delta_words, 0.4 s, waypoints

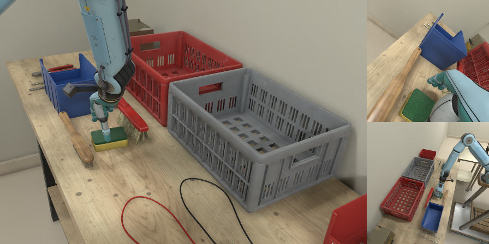R -201 542 856, 1 100 0, -44 0 90, 96, tips 15 -10 124, 21 103 125, 4 104 125, -12 104 122, -28 103 103. Camera 601, 3 51 86, 100 -5 0

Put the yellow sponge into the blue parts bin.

R down 34 tipaway 0 close 29t500517501i500483500m500482500r500482500l501491504
